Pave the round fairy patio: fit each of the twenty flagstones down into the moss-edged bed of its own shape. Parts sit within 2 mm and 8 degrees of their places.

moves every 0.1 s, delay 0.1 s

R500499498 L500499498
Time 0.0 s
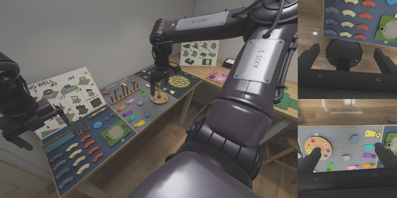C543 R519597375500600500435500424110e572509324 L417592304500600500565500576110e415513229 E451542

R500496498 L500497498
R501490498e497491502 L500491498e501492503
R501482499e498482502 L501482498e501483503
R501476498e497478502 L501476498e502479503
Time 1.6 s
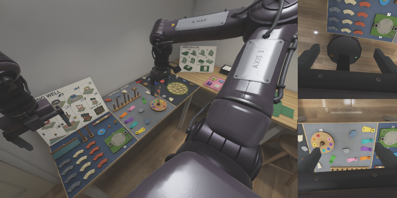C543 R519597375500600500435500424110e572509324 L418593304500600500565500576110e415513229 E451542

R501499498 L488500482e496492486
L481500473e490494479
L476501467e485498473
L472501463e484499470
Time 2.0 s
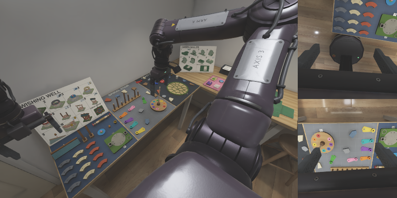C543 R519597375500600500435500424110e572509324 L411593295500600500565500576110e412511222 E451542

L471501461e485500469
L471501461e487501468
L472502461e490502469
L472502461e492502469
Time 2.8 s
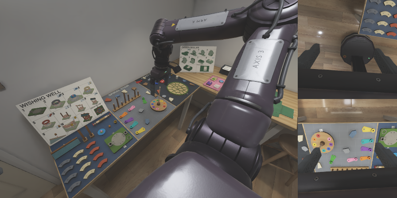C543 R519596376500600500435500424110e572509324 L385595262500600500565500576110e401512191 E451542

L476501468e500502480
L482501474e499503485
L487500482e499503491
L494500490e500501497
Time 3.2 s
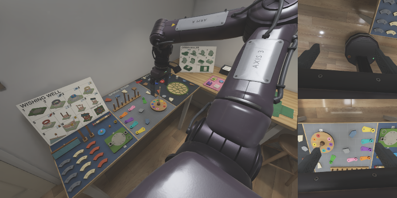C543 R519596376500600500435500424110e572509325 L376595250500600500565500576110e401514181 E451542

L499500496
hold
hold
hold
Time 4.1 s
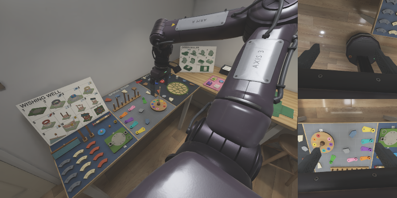C543 R519596376500600500435500424110e572509325 L375595248500600500565500576110e401514179 E451542

hold
R501499498
R504500499
R509501501501499500500
R514501502502499499500
R520503502502498499500
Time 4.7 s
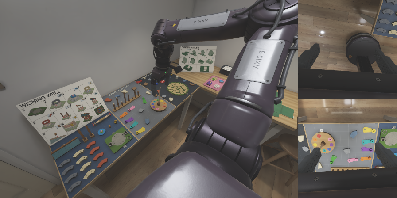C543 R521597376500600500435500424110e573509324 L375595248500600500565500576110e401514179 E451542

R525505503503497499500
R530508503503497498500
R533510501503497498500
R535512499502496498500
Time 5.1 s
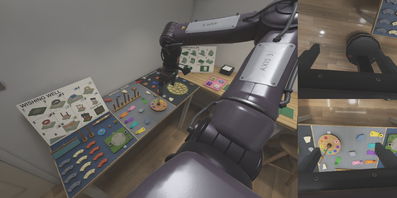C543 R531600378502600504438505421110e579511321 L375595248500600500565500576110e401514179 E451542

R535515497502495498500e516507490
R535518494501495498500e518511491
R534522491500494499500e519513491
R531525488500493499500e519515490
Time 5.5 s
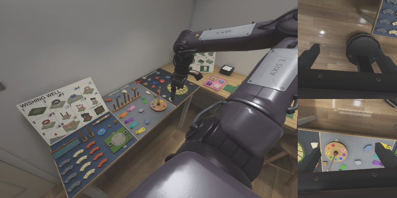C543 R547607378504600507444508417110e587514316 L375595248500600500565500576110e401514179 E451542

R527527485500492499500e518518491
R523529482499492499500e517519492
R518529481498491500500e515520493
R513529480498491500500e513520494
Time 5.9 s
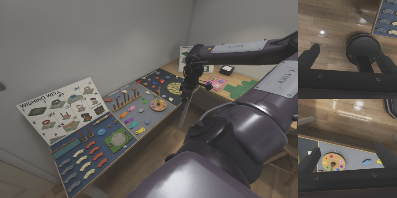C543 R559619372504600506454508411110e595521311 L375595248500600500565500576110e401514179 E451542

R508529479498491500500e512520495
R504527479498491501500e510519496
R502524480498492501500e508518497
R500521482498492501500e507517498
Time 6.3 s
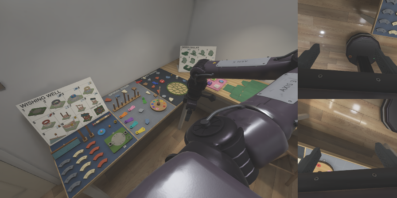C543 R563633363502600503468504405110e601529307 L375595248500600500565500576110e401514179 E451542

R498518484498493501500e505514499
R497514487498494501500e503512501
R497510490499495501500e502510501
R498506493500497501500e501506500
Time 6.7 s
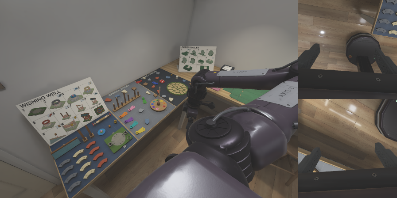C543 R562641357501600500478501402110e603536306 L375595248500600500565500576110e401514179 E451542

R500503495500499500500e500503501
R500500497
hold
hold
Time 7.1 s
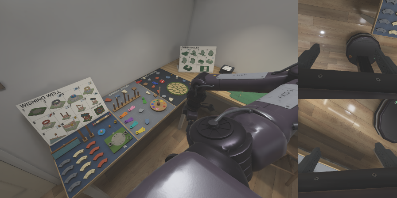C543 R562643355500600500481500402110e604537306 L375595248500600500565500576110e401514180 E451542

hold
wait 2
R501498498
R501498497
hold
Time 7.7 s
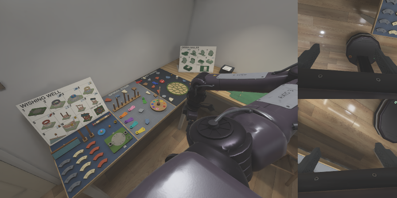C543 R562643355500600500481500402110e604537306 L375595248500600500565500576110e401514179 E451542

hold
hold
B501499500
B503495499
B507488499
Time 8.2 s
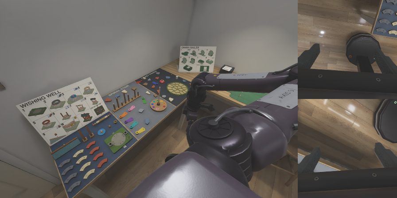C543 R562643355500600500481500402110e604537306 L375595248500600500565500576110e401514180 E451542

B511481498
B515474497
B519468496
B523462496
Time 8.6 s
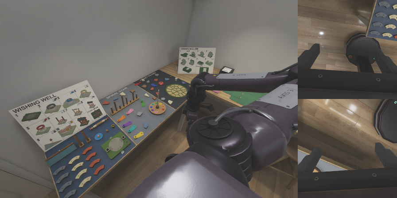C542 R562643355500600500481500402110e603537305 L374596249500600500565500576110e400514179 E451542

B526457495
B528452494
B530449494
B532446494
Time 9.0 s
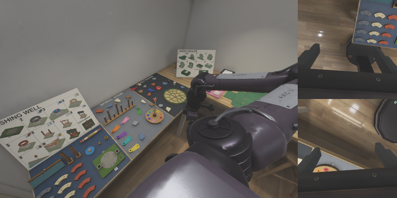C543 R562643355500600500481500402110e603537303 L375596249500600500565500576110e400514177 E451542

B533443493
B534441493
B535441493
B535441493
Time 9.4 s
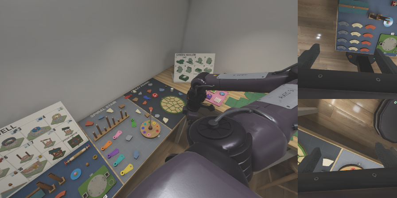C543 R562643355500600500481500402110e603537302 L375595248500600500565500576110e400514176 E451542

B534442493
B533444494
B532446494
B530450494
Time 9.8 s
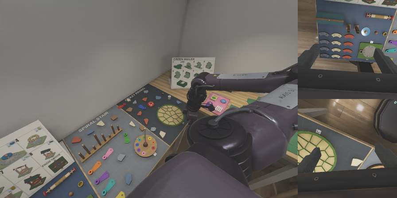C543 R562643354500600500481500402110e603537302 L375595248500600500565500576110e400514175 E451542

B527454494
B524458495
B521463496
B518470497
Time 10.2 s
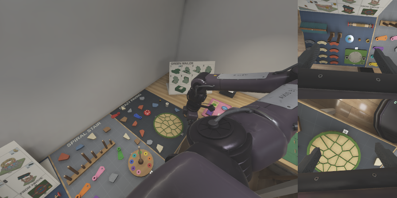C543 R562643354500600500481500402110e603537302 L375595248500600500565500576110e400514176 E451542

B515476497
B511482498
B507489499
hold
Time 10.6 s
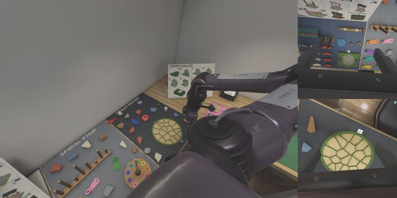C543 R562643354500600500481500402110e604537303 L374595248500600500565500576110e400514177 E451542

hold
hold
hold
hold
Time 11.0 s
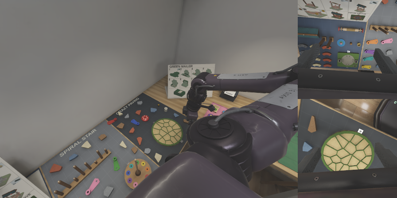C543 R562643355500600500481500402110e604537306 L375595248500600500565500576110e401514180 E451542

hold
R500500500
hold
L500499497
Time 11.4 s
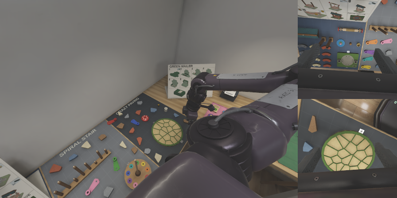C543 R562643355500600500481500402110e604537305 L375595248500600500565500576110e401514179 E451542

hold
E502501
E518506
E547516
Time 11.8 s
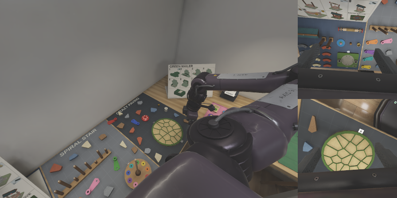C543 R563643354500600500480500402110e604537305 L375595249500600500566500575110e400514180 E451543

E581527
E607535
L500500498 E617538
E608536
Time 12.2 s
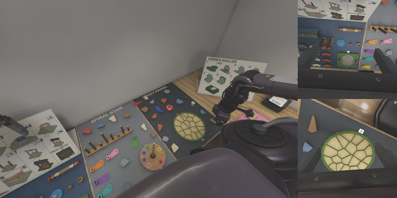C549 R602641328500600500447500415110e624535267 L390593294500600500588500548110e390511221 E471549

E583528
E549516
hold
hold
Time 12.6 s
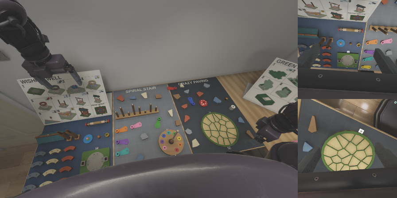C556 R629639291500600500422500438110e630533226 L418591331500600500599500515110e393509262 E491556

hold
hold
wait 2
R504499506500505500460
R510500514500510500460
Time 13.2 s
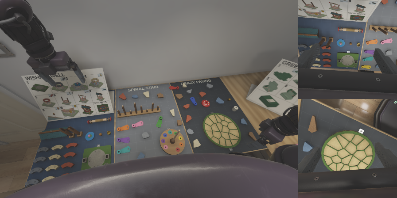C556 R630639289500600500421500439110e629533224 L419591333500600500599500514110e394509264 E492556

R517502522500512500460
R521505528500512500500
R523508532500512500460
R524512532500512499465
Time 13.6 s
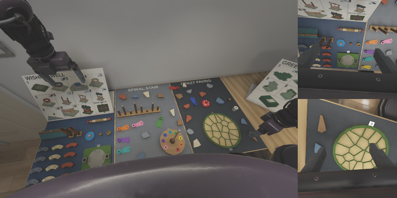C556 R637640299500600500412499453080e632537233 L419591333500600500599500514110e394509264 E492556

R524516531501512499500
R522520530501512499500
R519526526500512500500
R517530522500512500500
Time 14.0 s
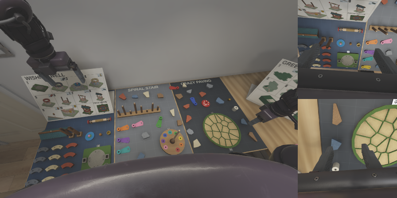C556 R648647313500600500404500471049e634544248 L419591332500600500599500514110e393509263 E492556

R512529515501512499500
R506525508501511499500
R502516503500509499500
R500509499500507499500
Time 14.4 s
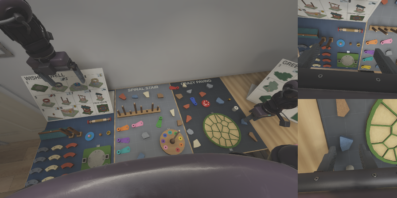C556 R653661320499600500401499488045e632552260 L419591332500600500599500514110e393509263 E492556

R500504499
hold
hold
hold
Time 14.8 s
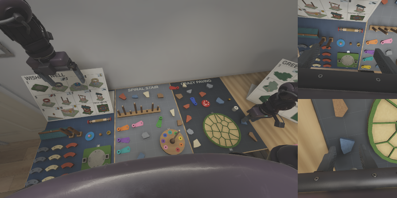C556 R654663321500600500400500495045e632553262 L419591332500600500599500514110e393509263 E492556

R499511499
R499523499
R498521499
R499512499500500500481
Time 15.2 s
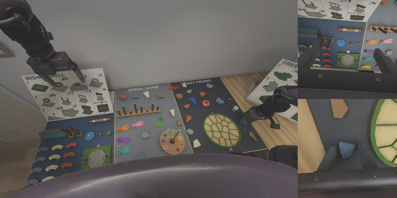C556 R654670321500600500400500495045e631556264 L419591332500600500599500514110e393509263 E492556

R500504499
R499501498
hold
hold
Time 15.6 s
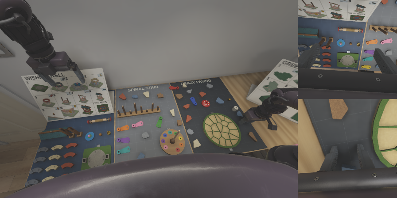C556 R654673321500600500400500495032e630557266 L419591332500600500599500514110e393509263 E492556

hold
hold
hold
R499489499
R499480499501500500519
